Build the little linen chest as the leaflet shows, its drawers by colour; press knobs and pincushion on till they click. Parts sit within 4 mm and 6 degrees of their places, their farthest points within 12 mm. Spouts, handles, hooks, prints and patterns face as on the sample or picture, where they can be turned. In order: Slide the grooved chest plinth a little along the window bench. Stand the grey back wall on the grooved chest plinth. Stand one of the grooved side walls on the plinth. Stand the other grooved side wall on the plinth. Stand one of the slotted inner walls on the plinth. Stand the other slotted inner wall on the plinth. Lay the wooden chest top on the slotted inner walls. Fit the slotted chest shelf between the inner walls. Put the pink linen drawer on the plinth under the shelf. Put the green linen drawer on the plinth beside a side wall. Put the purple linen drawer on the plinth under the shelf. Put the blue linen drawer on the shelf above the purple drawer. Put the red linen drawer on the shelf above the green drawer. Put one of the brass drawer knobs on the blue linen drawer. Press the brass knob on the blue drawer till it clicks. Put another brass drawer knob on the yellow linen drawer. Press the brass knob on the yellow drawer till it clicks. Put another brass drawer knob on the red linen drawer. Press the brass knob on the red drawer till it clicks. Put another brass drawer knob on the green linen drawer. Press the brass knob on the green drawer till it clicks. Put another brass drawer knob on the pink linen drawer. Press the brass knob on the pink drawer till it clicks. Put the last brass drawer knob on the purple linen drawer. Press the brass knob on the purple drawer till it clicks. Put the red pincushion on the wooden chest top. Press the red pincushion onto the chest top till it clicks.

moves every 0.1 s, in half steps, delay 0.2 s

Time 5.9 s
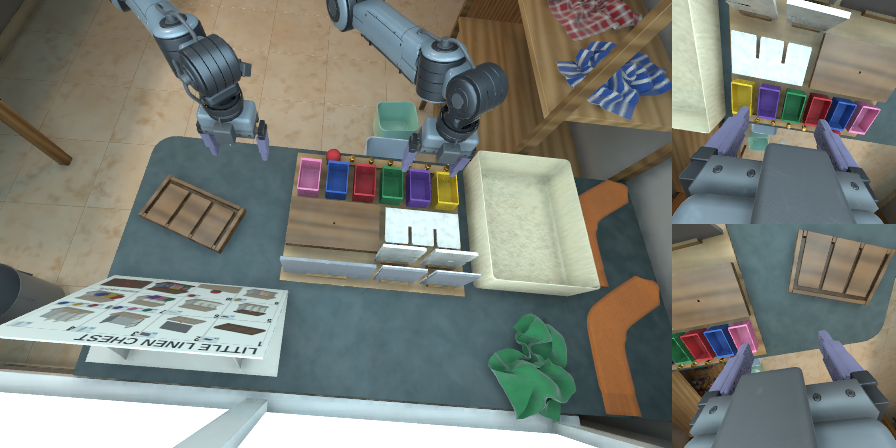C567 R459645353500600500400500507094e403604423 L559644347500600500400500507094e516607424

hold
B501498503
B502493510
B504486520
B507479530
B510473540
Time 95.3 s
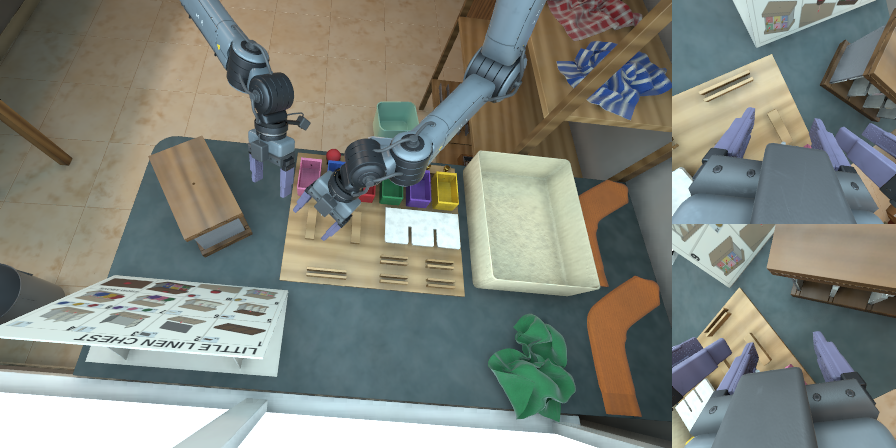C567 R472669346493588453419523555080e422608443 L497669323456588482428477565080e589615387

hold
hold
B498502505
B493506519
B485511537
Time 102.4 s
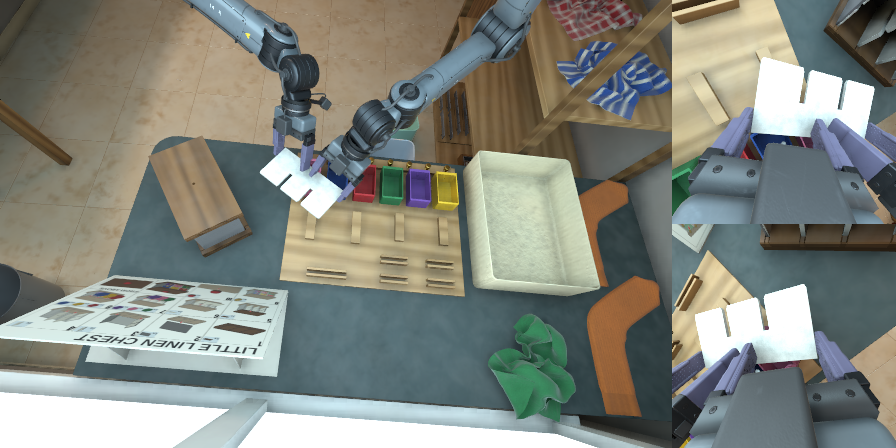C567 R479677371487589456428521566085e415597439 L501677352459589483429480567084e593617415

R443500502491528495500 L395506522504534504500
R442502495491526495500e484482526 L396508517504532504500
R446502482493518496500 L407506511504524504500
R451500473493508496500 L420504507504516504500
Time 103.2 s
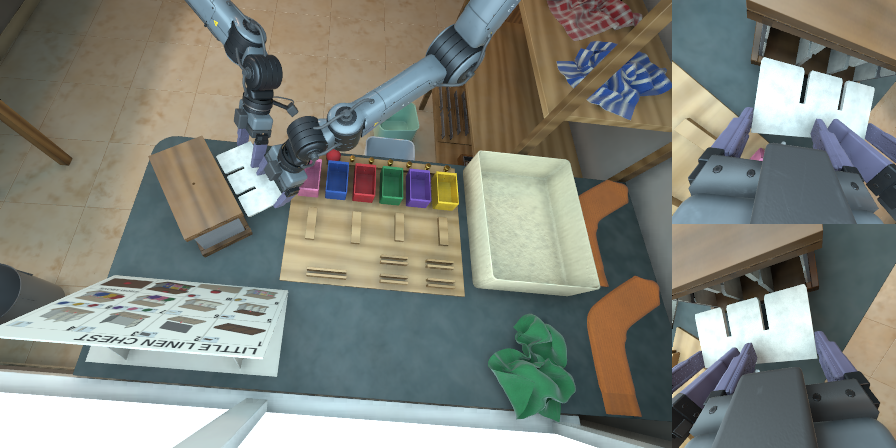C567 R453680374475589462450522584085e409590451 L468680349455589495450480585084e569616397

R511494480493498496500 Le492500503
hold
hold
hold
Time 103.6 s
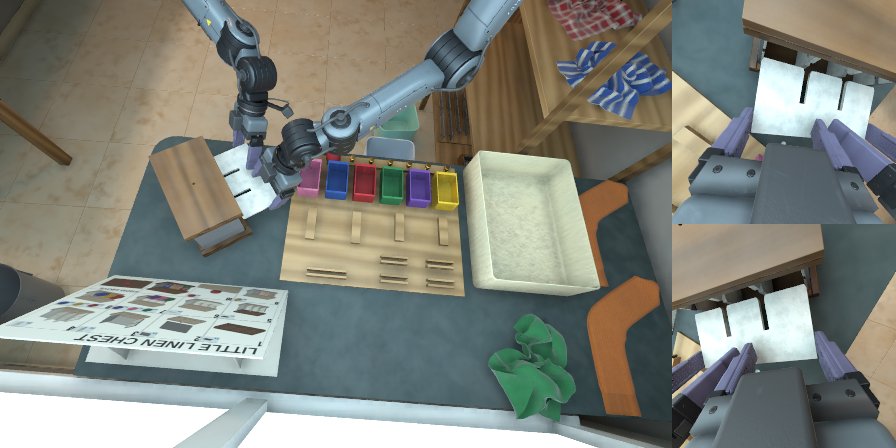C567 R451680373474589462450521584085e409590451 L467680349455589495451480585084e569616395

hold
Le494498500
Le502498483
R511494480 Le505500472
Le505498469
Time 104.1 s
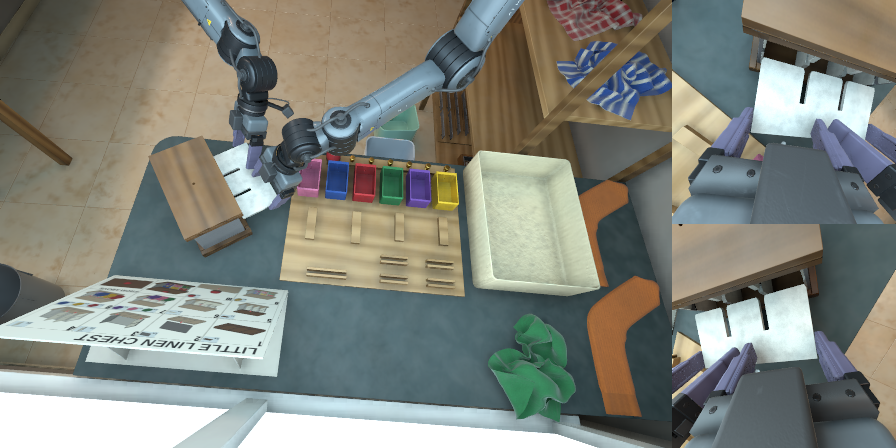C567 R451680373474589462450521584085e409590451 L467680349455589495450480585084e570616393

R508492480 L486498520e502498472
R505492477491498497500 L482498516504506507500e495498485
R501492473490498499500 L478498512
R498492473 L475498512
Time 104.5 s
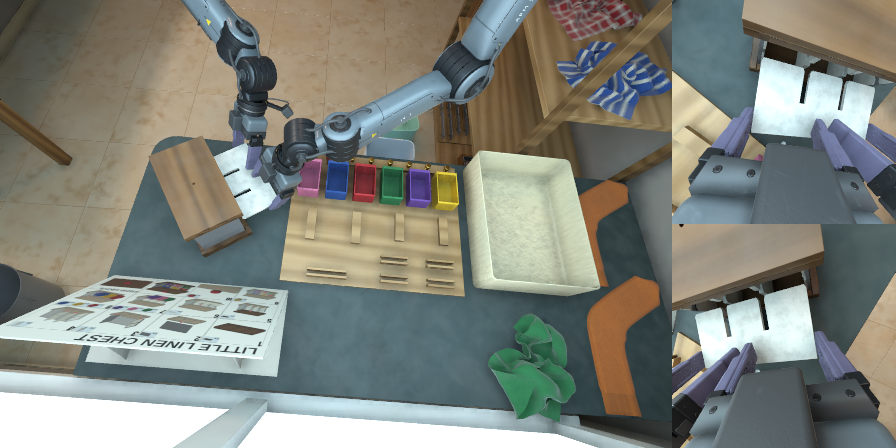C567 R451680373474589462450521584084e408590451 L466680348454589495451480585084e572616386

R495492473493498496500 L472498512
R495494473 L472496512e480494492
R494494472 L472496512e481492488
R493492469 L472498509
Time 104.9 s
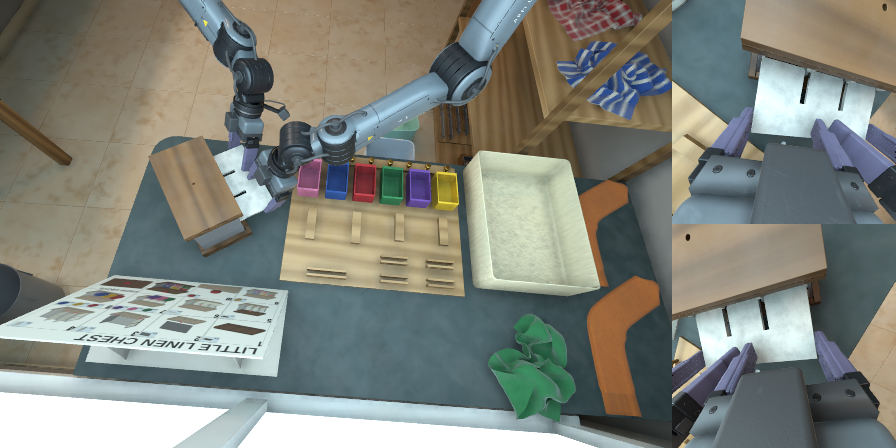C567 R448680371473588462450521584084e408590451 L463680346454589495451480585084e569615383

R491492469 L471498511506506505500
R492492471 L471496511
R492492471 L471496511
R492492471 L472496509
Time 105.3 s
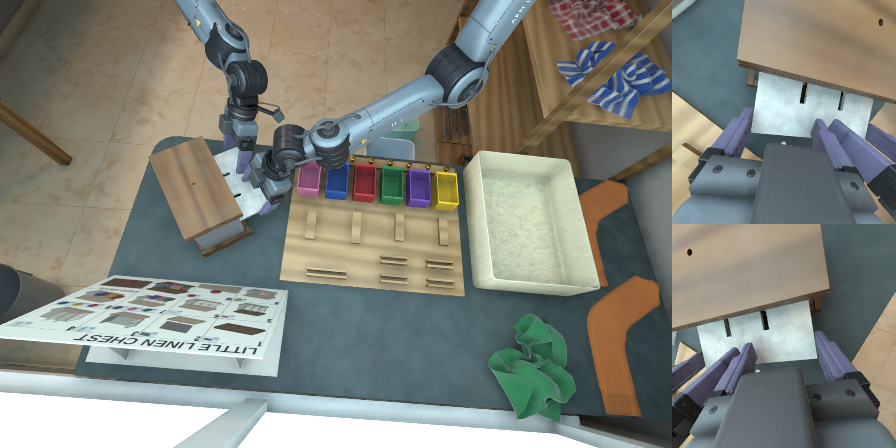C567 R445679369473589462450521584085e408589452 L460680344454589495451479585084e566613381

R496492472 L475496512
hold
L485498519
hold
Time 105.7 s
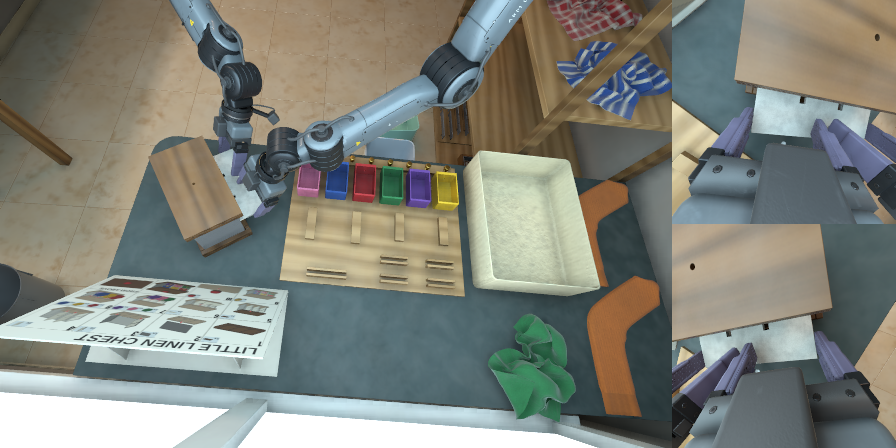C567 R443680368473588462450521584085e408589452 L458680343454589495451480585084e563612379

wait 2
R503496491494498497500 L493498507503502503500
R502498504499498499500 L504498498501500501500
R516498518 L523498502501500501500
R532500530500500500500 L541500512500500500510
R538502533e500502492 L549502518
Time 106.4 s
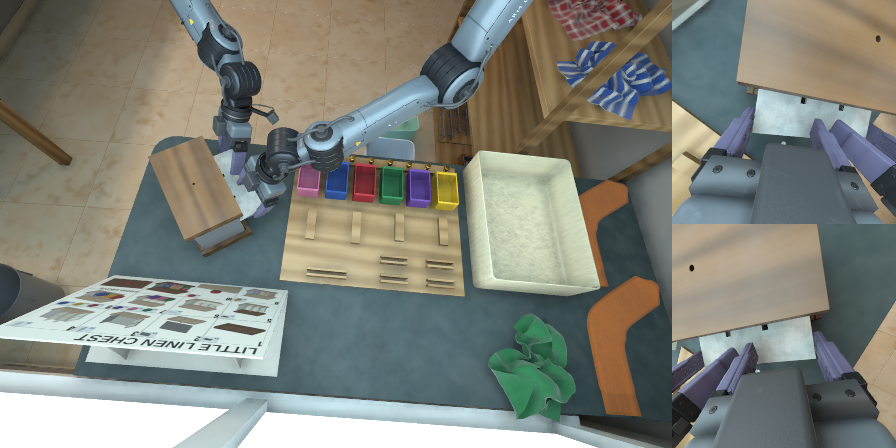C567 R443679370474588461450522584080e407588453 L460679343454588495451479585080e566613380

R533500523e501504487 L537502519
R514498511e501504493 L517500508500500500497
R503500503e500502497
hold
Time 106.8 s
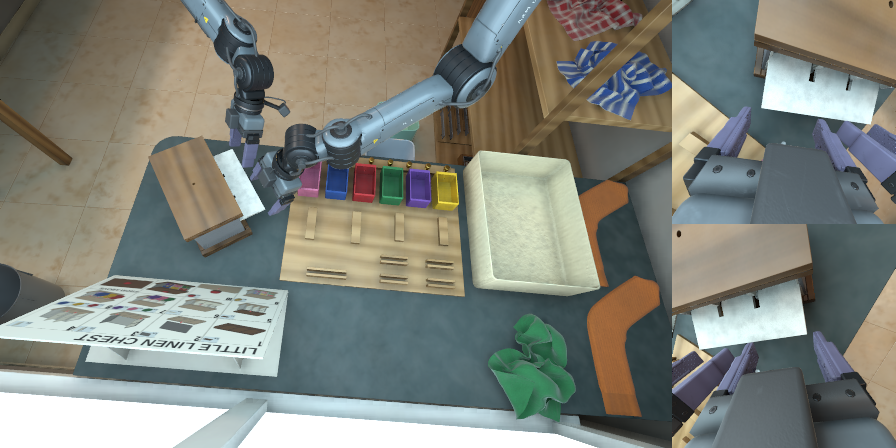C567 R450679375474588461450522584080e407589451 L468680346454589495451480585090e573615384

hold
hold
hold
R511504486504500504514 L508486491500498500485
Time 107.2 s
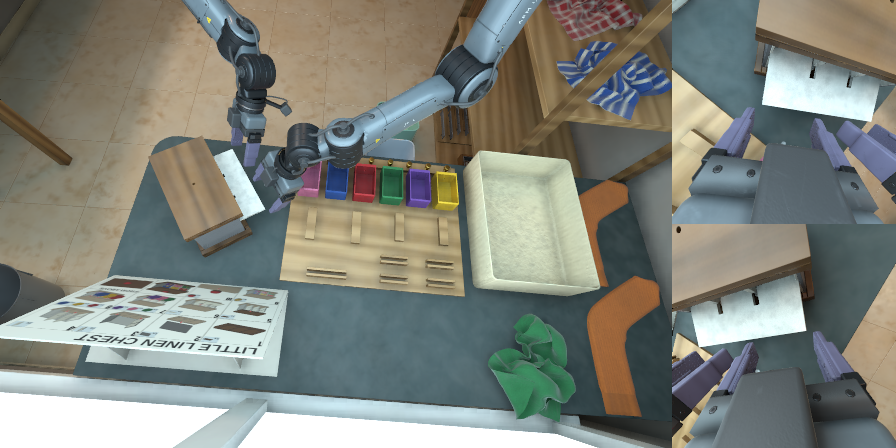C567 R450679375473588461450522584080e407589451 L468680346454589495451480585080e573615384

R522510471510500510500 L521470481
R533514459513500512500 L536450468
R535516456513500515500 L540434461
R531516455513502515500 L541432459
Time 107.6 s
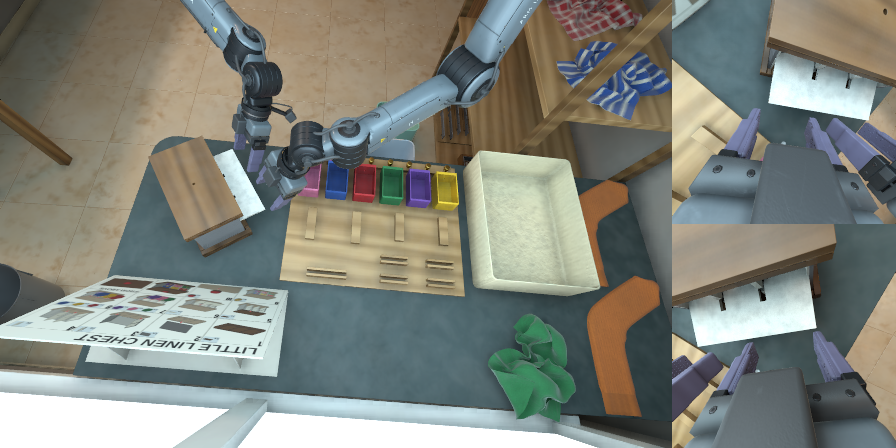C567 R455682368467589468449511585085e413595445 L473671341454589494451480585065e575616385

R523512455513502512500 L538442462
R503508467509500508500 L529470472
R481502477 L517496485
R470500483501500501500 L505504494
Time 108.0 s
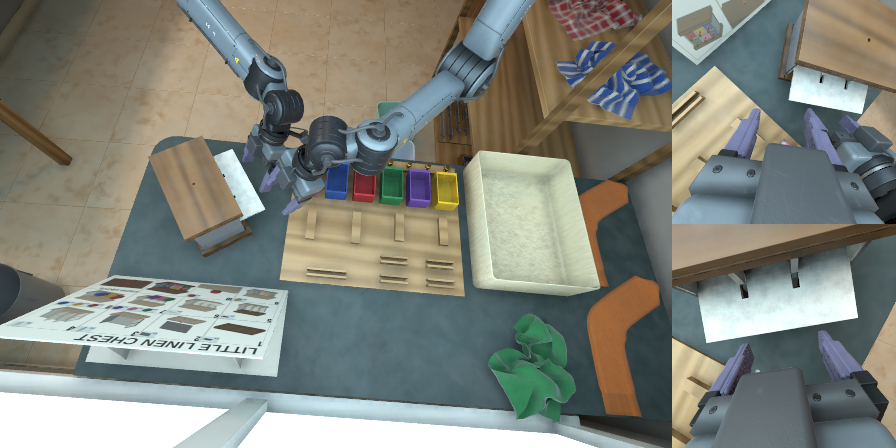C567 R459684360460588475449501586094e422603434 L480662334454589494451480585065e574616388

R470498483
R467498480
R464498480
R464498480 L497500500
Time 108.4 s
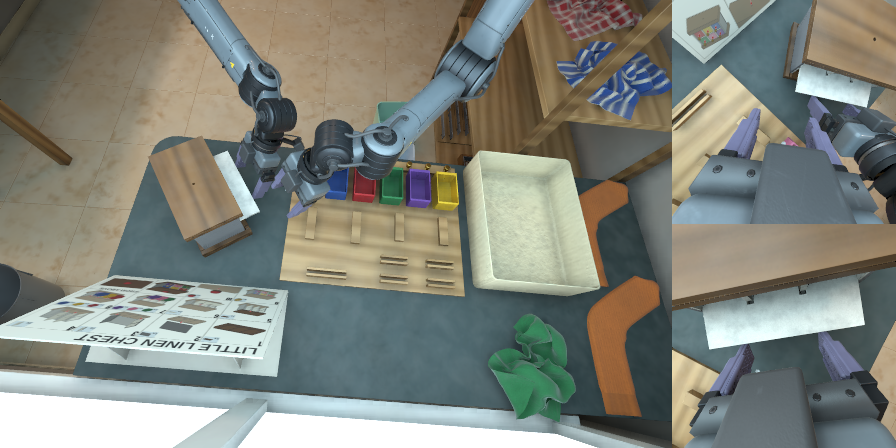C567 R453684357459588476449500586094e423604437 L481662334454589495451480585065e574616388

R465498481
R468496481
R470496483
R474498487
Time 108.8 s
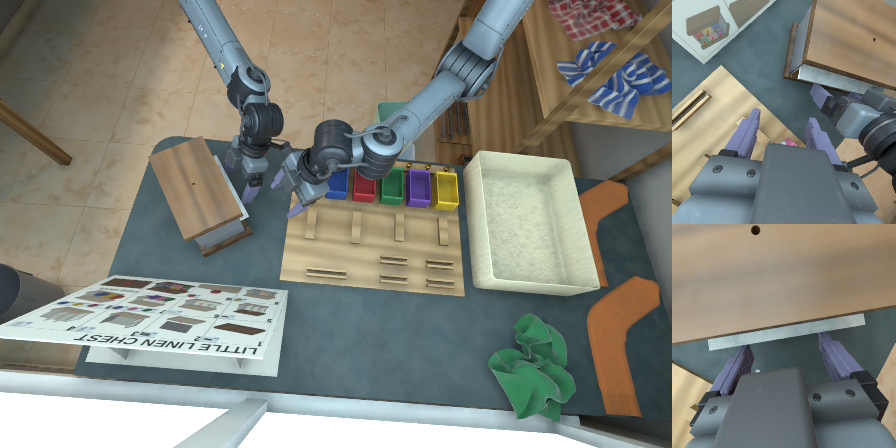C567 R446684353459588476449500586094e424605439 L481662334454589495451480585065e574616388

R480498489
R486498492
hold
hold
